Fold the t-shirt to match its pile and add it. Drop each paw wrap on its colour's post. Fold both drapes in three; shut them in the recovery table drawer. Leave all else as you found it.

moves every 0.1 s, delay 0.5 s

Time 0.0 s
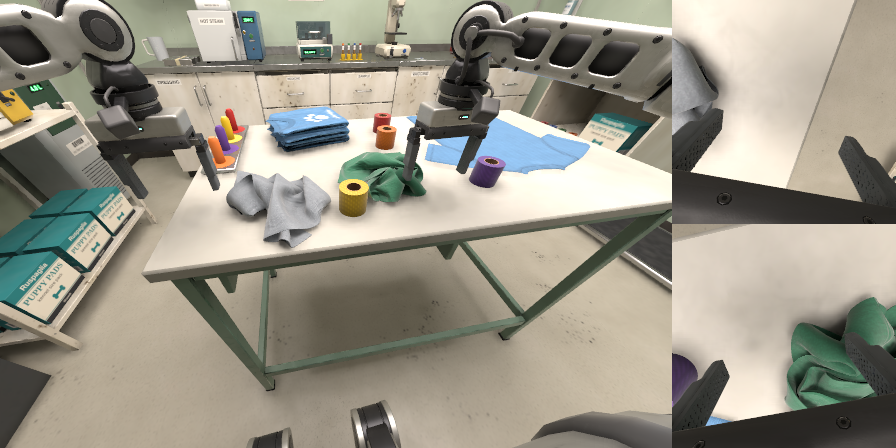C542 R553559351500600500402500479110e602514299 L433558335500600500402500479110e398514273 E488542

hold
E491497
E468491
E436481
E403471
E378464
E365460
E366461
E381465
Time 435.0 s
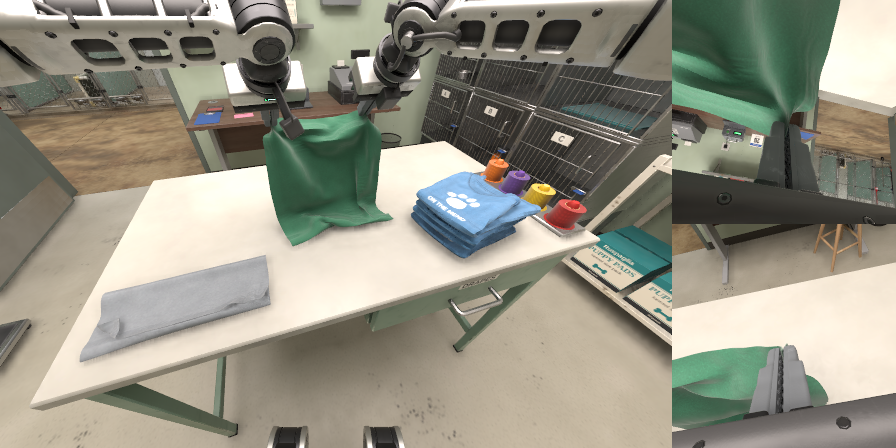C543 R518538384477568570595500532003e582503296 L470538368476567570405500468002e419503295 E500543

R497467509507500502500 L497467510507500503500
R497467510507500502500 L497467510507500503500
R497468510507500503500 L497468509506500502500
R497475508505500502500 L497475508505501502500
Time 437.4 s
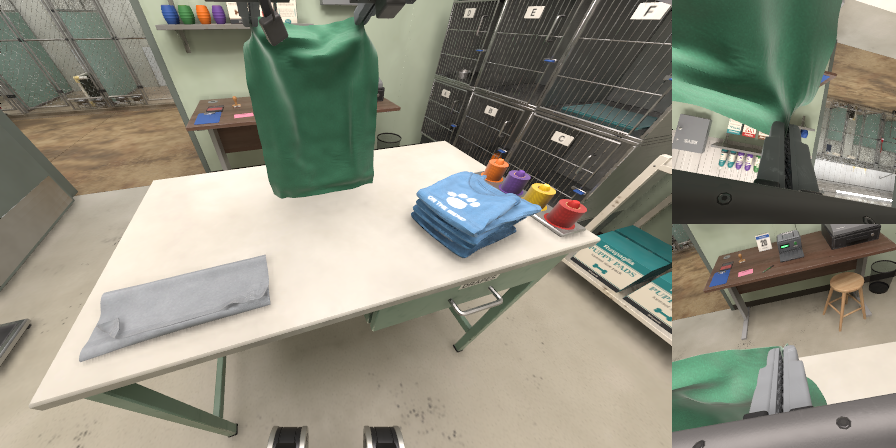C543 R514502394472545585595500532003e575495294 L467502378472546585405500469002e424493291 E500543

hold
hold
hold
hold
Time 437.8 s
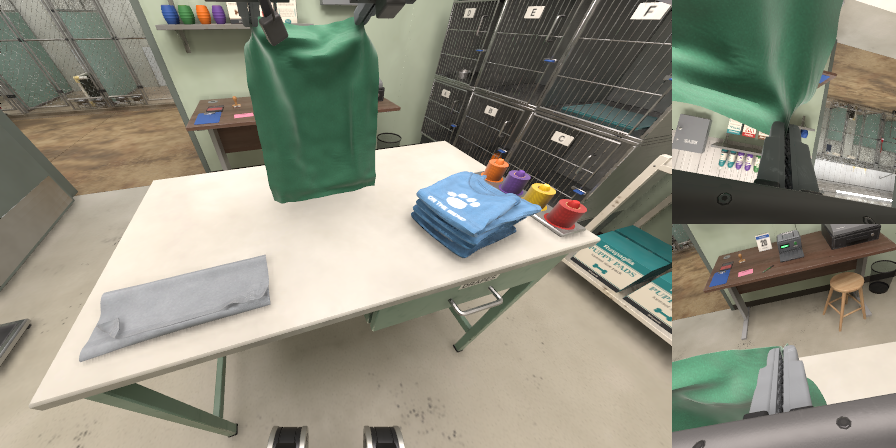C543 R514502394472545585595500532003e575495294 L467502378472546585405500469002e424493291 E500543

hold
hold
hold
hold
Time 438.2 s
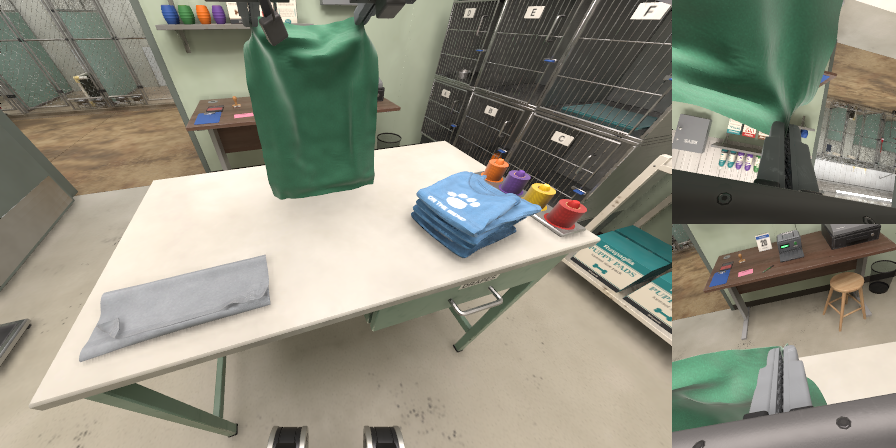C543 R514502394472545585595500532003e575495294 L467502378472546585405500469002e424493291 E500543

hold
hold
hold
R502503495499500500500 L502503495e500496498
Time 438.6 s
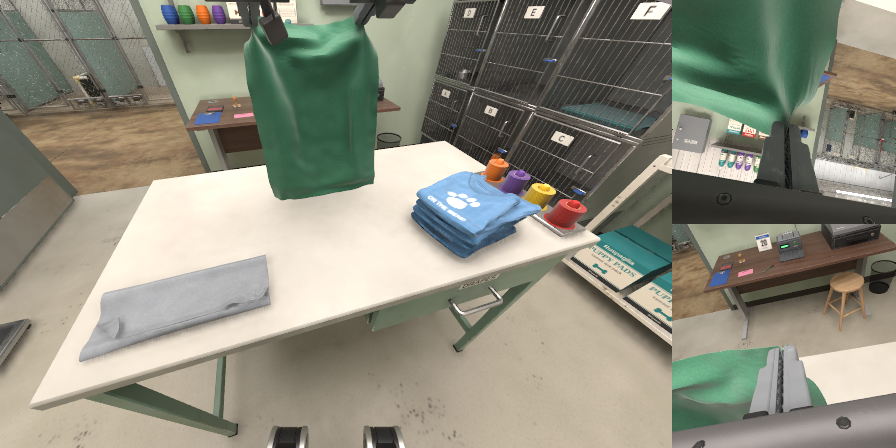C543 R514502394472545585595500532003e575495294 L467502378472546585405500469002e424493291 E500543

R504507490 L503507490499500500500
R506510485499500500500 L505510485
R506512482498500499500 L506512482498499500500
R506513480497500499500 L506513480498499499500
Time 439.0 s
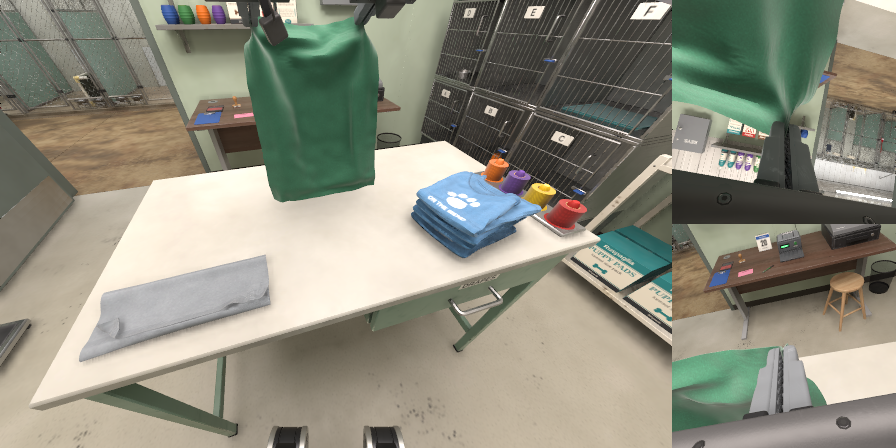C543 R514502394472545585595500532003e575495294 L467502378472546585405500469002e424493291 E500543

R507513480 L506513480498500499500
R507513480498500499500e516496490 L507513480497500499500
R507513480498500499500 L508513480
R507513480497500499500 L507513480498500500500
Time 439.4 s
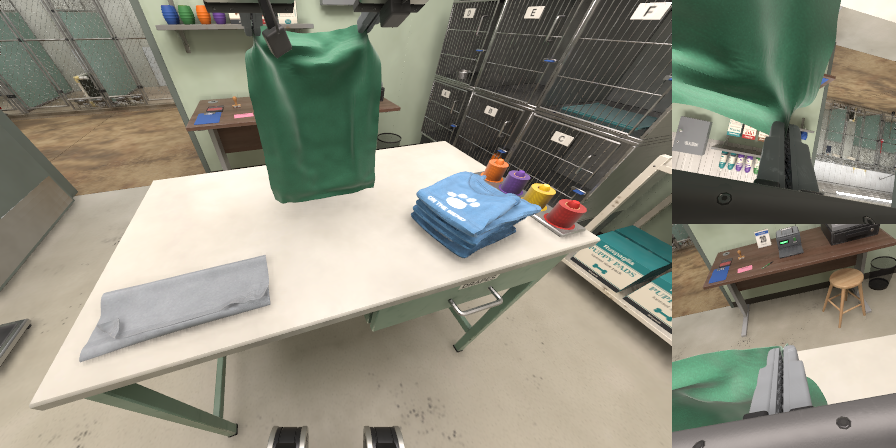C543 R516505389472547584595500532003e580495292 L468506373472546584405500469002e423492290 E500543

R507513480497500499500 L506513480497500499500
R506513480497500499500 L506513480497500499500e499498498
R507513479497500499500 L507513480497500499500e500497498
R507513479 L507512480
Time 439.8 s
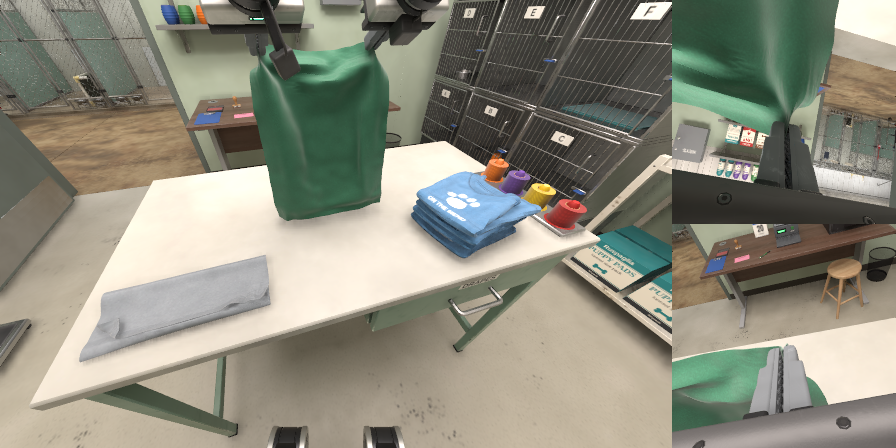C543 R519511380473549583595500531003e587494288 L471511364473550582405500468002e421492290 E500543

R507513480498500499500 L507513479497500499500
R507513481497500499500 L507514480497500499500
R507514480497500499500 L507513480497500499500
R507514480497500499500 L507513480497500500500
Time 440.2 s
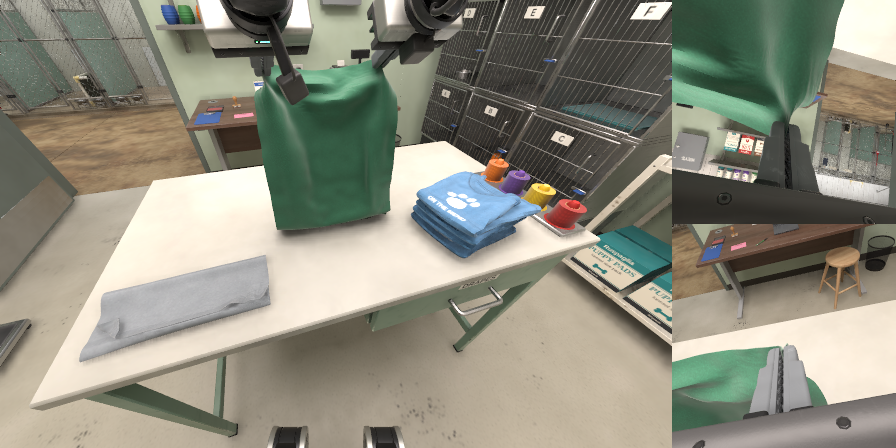C543 R522517371473553581595500531003e594494284 L474517355473553581405500469002e420492289 E500543

R507513480497500499500e510500491 L506514480497500500500
R506513480497500499500e510500490 L507514480497500499500
R506514480497500499500e510503491 L507514480497500499500e505498500
R507515480497500499500e510504492 L507515480497500499500e507493498
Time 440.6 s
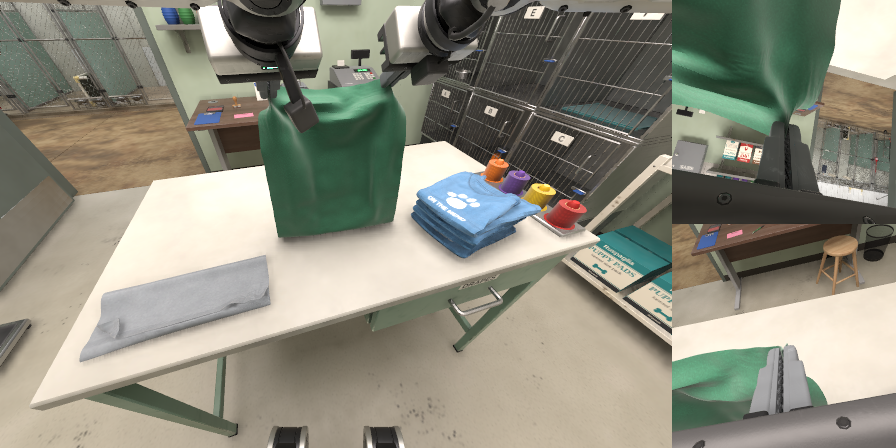C543 R525522362474556579595500531003e600495281 L477523346474556579405500469002e420492290 E500543

R507514480497500499500 L507514480497500499500e507489496
R507515481497500499500 L506515481497500499500e507493498
R506516482497500499500 L506516482497500499500
R505517484497500499500 L506517483497500499500
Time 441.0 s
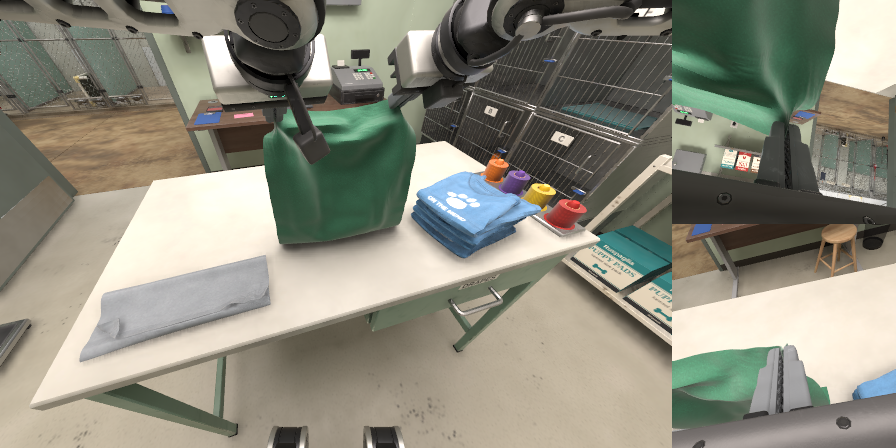C543 R528528353475559576595500531003e604495277 L480528338475560576405500469002e422493290 E500543

R505518484496500499500 L505517484497500499500e508497501
R505519485496500498500 L505519485496500499500e509493498
R505520486496500498500 L505520486496500499500e509496500
R505521487496500499500 L505521486496500499500
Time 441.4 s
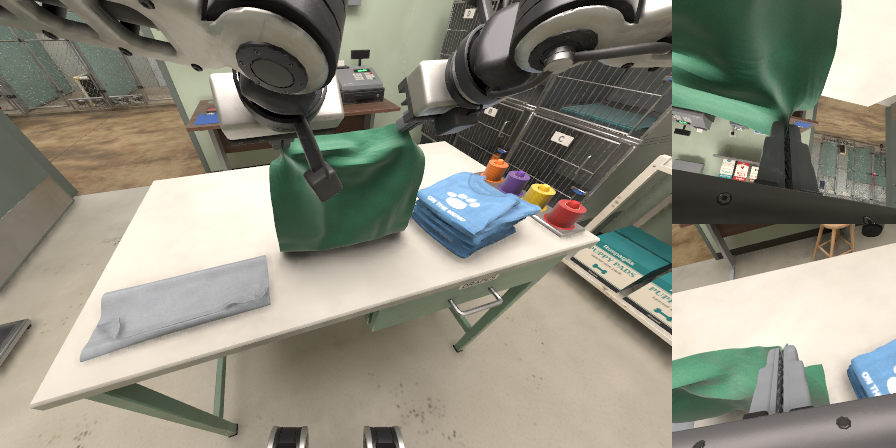C543 R531535345476563574595500531003e609497273 L483535329476563574405500469002e424490289 E500543

R505521487496500499500 L504521487496500499500
R504518490497500499500 L503517490496500499500
R502512494498500499500 L502512494497500499500
R501506497 L501506497
